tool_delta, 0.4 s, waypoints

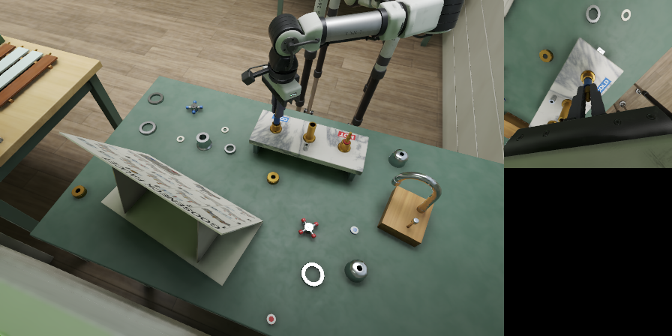R 69 568 552, 0 100 0, -47 0 89, 10. Base. Camera 719, 0 84 54, 100 0 0

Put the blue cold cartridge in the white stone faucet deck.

R500500511500500500490
